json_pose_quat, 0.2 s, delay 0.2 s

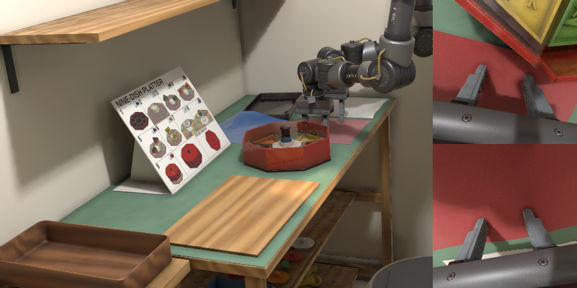R 362 -126 13, 0 0 -100, 99 -12 0, 51. L 383 51 13, 0 0 -100, 99 -12 0, 52. Base. Camera -71 2077 695, 35 -88 -31, -94 -33 -10
{"right": {"position": [0.362, -0.126, 0.013], "rotation": [0.000, -0.748, -0.663, 0.000], "gripper": 0.051}, "left": {"position": [0.383, 0.051, 0.013], "rotation": [0.001, -0.747, -0.665, -0.001], "gripper": 0.052}, "base": [0.000, 0.000, 0.000]}

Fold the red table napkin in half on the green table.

{"right": {"position": [0.362, -0.126, 0.011], "rotation": [0.001, -0.748, -0.663, 0.000], "gripper": 0.045}, "left": {"position": [0.383, 0.050, 0.010], "rotation": [0.001, -0.747, -0.665, 0.000], "gripper": 0.045}}
